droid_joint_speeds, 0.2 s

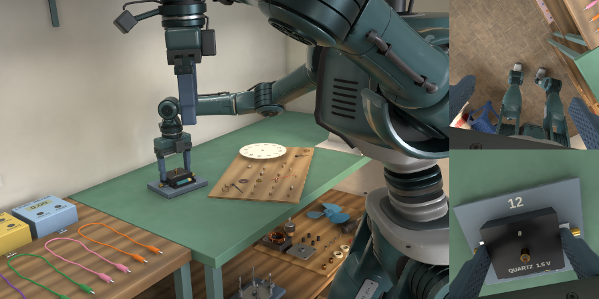R joints 41 50 -30 57 56 -88 44, 492 -520 48, 0 1 -100, -79 -61 -1, 79. L joints 126 38 -98 105 -59 97 -114, 391 141 410, 0 0 -100, 0 -100 0, 110. Torso joints 448. Base. Camera 352 837 571, -1 -95 -32, -100 3 -5

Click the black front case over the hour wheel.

[0.00, -0.06, -0.02, -0.12, -0.03, 0.08, -0.05, 0.35, -0.01, -0.02, 0.00, -0.03, 0.00, 0.00, -0.01, 0.00, -0.001, 0.000, 0.000, 0.00]
